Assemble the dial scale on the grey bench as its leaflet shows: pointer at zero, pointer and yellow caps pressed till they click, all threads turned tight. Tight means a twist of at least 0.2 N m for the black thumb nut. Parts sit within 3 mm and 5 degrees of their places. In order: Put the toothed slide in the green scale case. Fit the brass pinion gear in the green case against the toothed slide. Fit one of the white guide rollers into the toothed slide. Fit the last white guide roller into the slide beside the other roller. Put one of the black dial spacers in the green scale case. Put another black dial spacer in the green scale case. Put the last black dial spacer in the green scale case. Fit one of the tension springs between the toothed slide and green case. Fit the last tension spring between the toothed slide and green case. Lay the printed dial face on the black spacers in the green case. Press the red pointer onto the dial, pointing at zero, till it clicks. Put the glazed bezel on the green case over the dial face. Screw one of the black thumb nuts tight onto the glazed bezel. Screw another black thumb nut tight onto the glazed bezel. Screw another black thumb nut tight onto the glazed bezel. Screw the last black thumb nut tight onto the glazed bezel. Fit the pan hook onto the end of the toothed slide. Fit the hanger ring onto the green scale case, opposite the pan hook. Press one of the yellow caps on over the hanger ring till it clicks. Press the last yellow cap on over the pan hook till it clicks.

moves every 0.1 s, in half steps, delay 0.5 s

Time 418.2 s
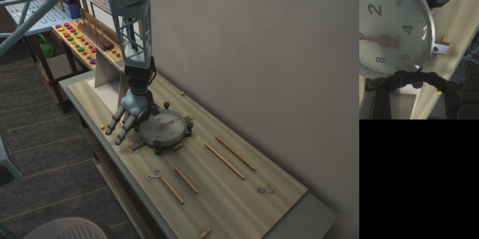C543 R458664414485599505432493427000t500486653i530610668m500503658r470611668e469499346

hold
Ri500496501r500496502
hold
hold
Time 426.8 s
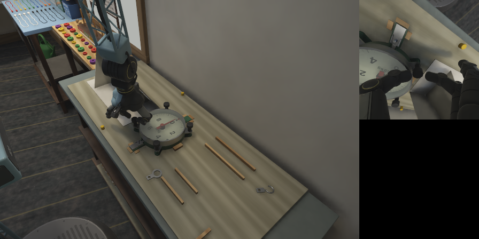C543 R454660418500598519409492541030t500471658i530609669m500525661r470610669e444482371

Ri500502498
Rm500500499
R500500500500496500500r500504496
R500498500500470500500
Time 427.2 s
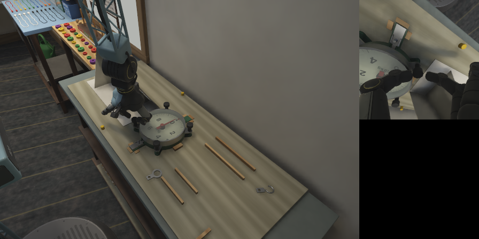C543 R454660418500598519409492541028t500473658i530623659m500525661r470618663e444482371

R503498499500442500500
R505498498500428500500r500505496
R505500498500422500500r500503497e569534423
R502500501500422500500t500501499m500499500r500503497
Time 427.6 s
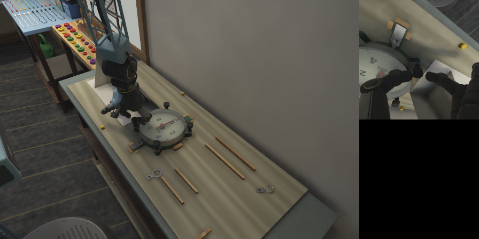C543 R454660418500598519409492540028t500473658i530624657m500524660r470622659e444482371

R502500501502446501500t500505499m500496500r500501499
R500500500502478501500m500495500
hold
Rt500503500m500495500
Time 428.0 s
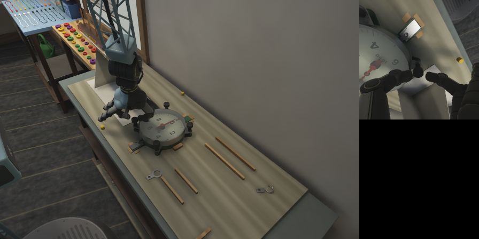C543 R454660418492598516400493493028t500473658i530624657m500524660r470624658e455487358

Rt500498500m500495500
Rm500495500
Rt500501499m500497498
Rt500509495i500495504m500487492r500495504
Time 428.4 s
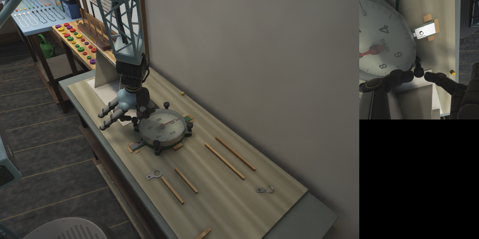C543 R454660418488598515405493469020t500477658i530624657m500520660r470625657e461491351

Rt500516492i500493506m500477485r500493506
Rt500518490i500493506m500472481r500493506
Ri500492506r500492506
Rt500519490i500492506m500470481r500492506
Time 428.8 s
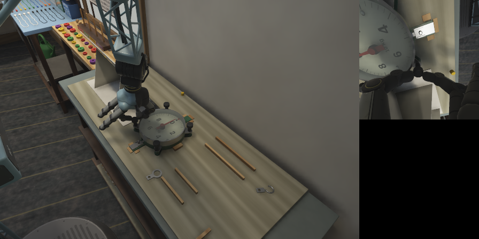C543 R454660417488598515405493470018t500476658i530624657m500517660r470625657e461490351

Ri500492506m500470480r500492506
R500502500i500492505r500492505
Rt500519489i500492505r500492505
Ri500492505r500492505
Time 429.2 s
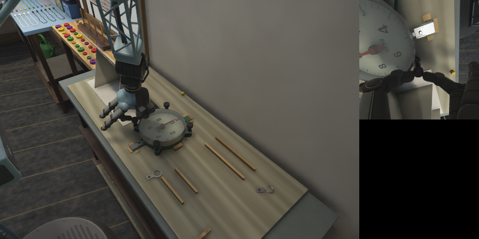C543 R454660418488598515405493470017t500477658i530617663m500518660r470617663e461490352

Ri500492505r500492505
R500504500
hold
hold
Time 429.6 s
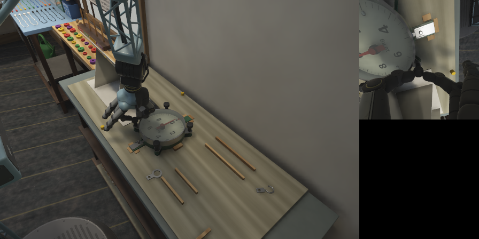C543 R454660418488598515405493470017t500478658i530608670m500518661r470608670e461490351

hold
R500504500499518502500
R500504500499538502500
R498504499500550500500
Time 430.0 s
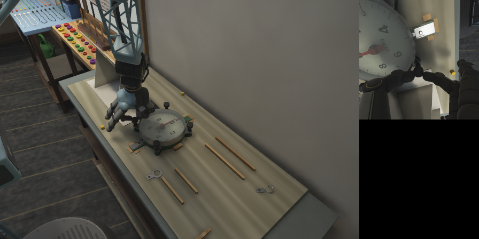C543 R454660418488598515405493470017t500478658i530599675m500518661r470599675e461490352

R497504501500550500500
R500504500499534502500
R500504500
hold
hold
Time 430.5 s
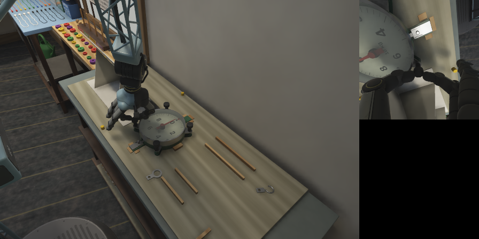C543 R455660418490598517401493486017t500478658i530599675m500518661r470599675e457487356

R498504499500520500500
R498504499500540500500
R497504501499548502500
R499504502499546502500
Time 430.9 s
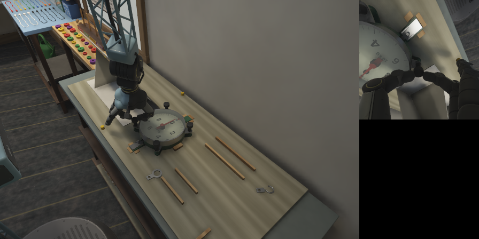C543 R455660418493598518400492504017t500478658i530599675m500518661r470599675e454485360

R498504499499530502500
R498504499498514499500
hold
hold
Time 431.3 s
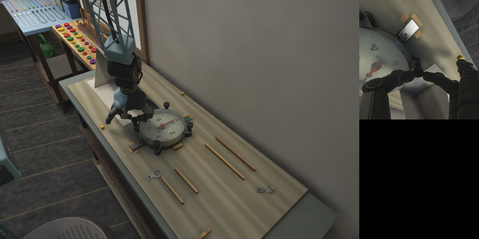C543 R454660418497598519403493521017t500478658i530599675m500518661r470599675e448483366

Rt500515491m500477486
Rt500505497m500491496
Rt500499500m500500501
Rm500501500
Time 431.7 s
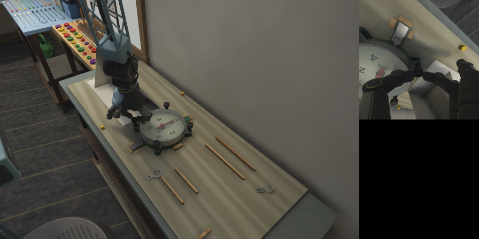C543 R455660418500598519407493537017t500477659i530599675m500518661r470599675e444482370

Rt500499500
Rt500498500m500502500
Rt500496500m500504500
Rt500493500i500508495m500507500r500508495
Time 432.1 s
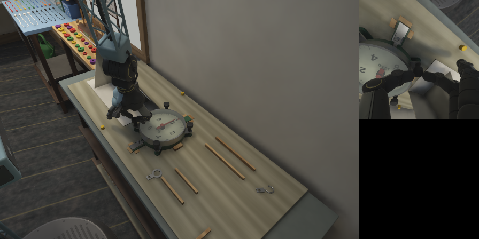C543 R455660418500598519407493537017t500477658i530599675m500518661r470599675e444482371

Rt500495500i500514491r500514491
Rt500499500i500519487m500503500r500519487
Ri500516489r500515489
Rt500502500i500512491r500512491
Ri500507494r500508494
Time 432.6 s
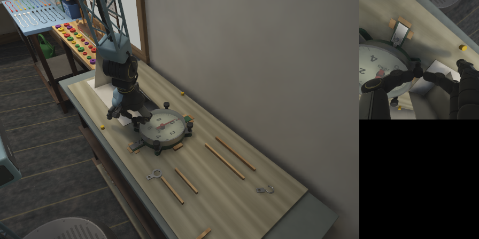C543 R454660418500598519408493538023t500474658i530599675m500521661r470599675e445482371

Rr500505496
Ri500503497
Ri500505496
hold
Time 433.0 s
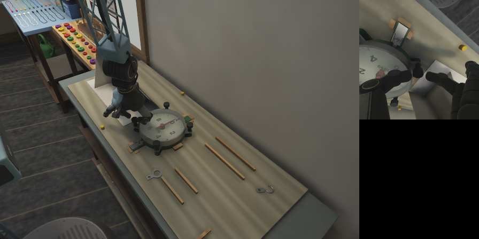C543 R454660418500598519408493538029t500472658i530619662m500525661r470618662e445482371

R500496500
R500476500i500501499
R500450500
R499420497
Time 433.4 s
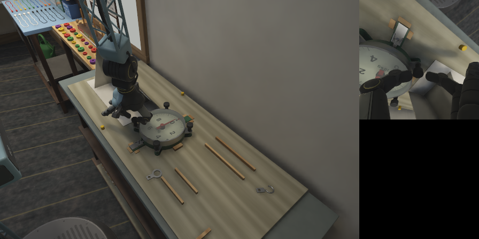C543 R454660418500598519408493538028t500473658i530620661m500525661r470624658e445482371

R501400498t500502500m500497500
R503386497499504502500t500501499m500497498e453438405
R509382495499508502500t500505498i500496503m500492496r500498502e442440411
R519382491497516501500t500502500i500499500m500499500r500500499
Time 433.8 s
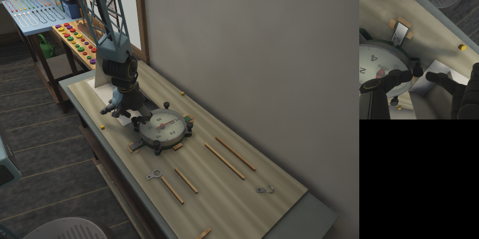C543 R454659418500598519408493538028t500473658i530625657m500525661r470624657e444481369

R530380484497528503500t500502499i500498501m500496499r500499501
R540382477497538503500t500500501i500503498m500503502r500502498
R547390470498548504500m500502501r500504496
R563416463499566502500r500503497
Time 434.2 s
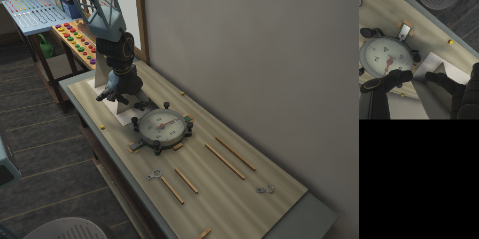C543 R455639417501598519408493539026t500474658i530625657m500523660r470624657e435469353

R577450456499580502500r500503497
R586496455499584502500r500504496
R585532453500584500500
R583552452500584500500
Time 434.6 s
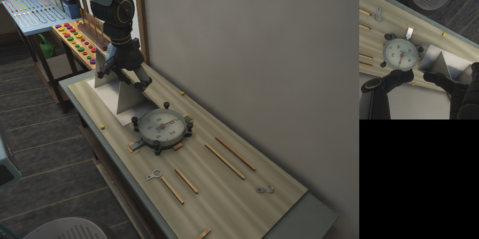C543 R461611413504599516419493559021t500476658i530624657m500520659r470622659e414455337

R580556453498584499500
R582560454498584499500
R585562453499586497500r500503497
R587562452499588497500
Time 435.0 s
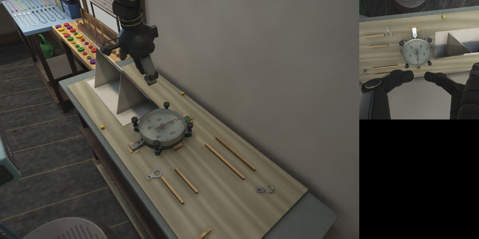C543 R477604404511599512464492593022t500476658i530625657m500522660r470622659e412455339

R588560450499588497500r500504496
R588562450499586497500
R588562450499586497500
R587562452498588499500
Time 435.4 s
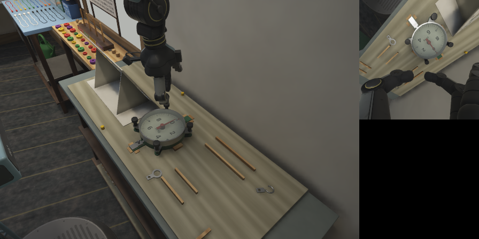C543 R492614396514599505517493598022t500476658i530625657m500522660r470622659e421459346

R587562452498588499500
R588562450499586497500
R588562450499586497500
R588562450499586497500
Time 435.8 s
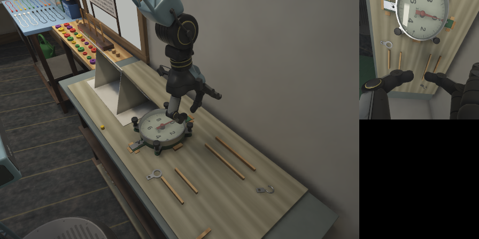C543 R512628384514599494577493563023t500476658i530625657m500522660r470622660e437472360

R588562450500586500500
R588560450501586498500
R589560448499586497500
R586562449499586497500
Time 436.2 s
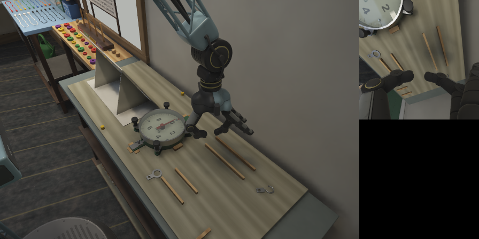C543 R530641374507599486600494505023t500476658i530625657m500522660r470622660e452488369

R586562449501586498500
R578556452501578498500
R568548457501566498500
R550536469501550498500
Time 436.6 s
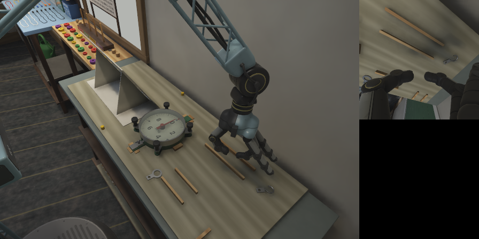C543 R549653363497599484583494444023t500476658i530625657m500522660r470622660e468510372

R533524479501534498500
R521518487501520498500
R514516493501512498500
R506512496501508498500
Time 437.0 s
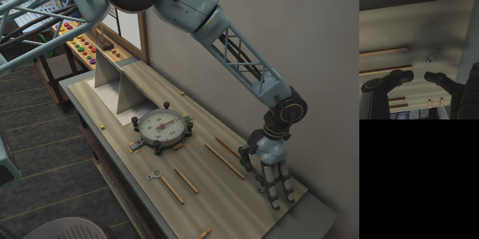C543 R566666353488599488537493407023t500476658i530625657m500522660r470622660e481533367

hold
R500498500
hold
hold
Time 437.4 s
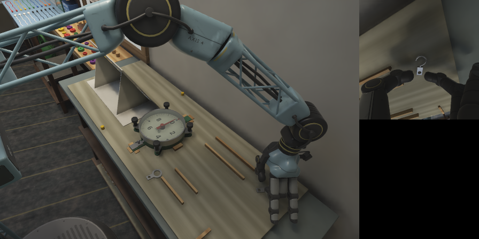C543 R572671349486599491514493401023t500476658i530625657m500522660r470622660e485542363

hold
R499510497500498500500
R498522495498496499500t500502500m500498500r500503497
R498520495t500505500m500495500
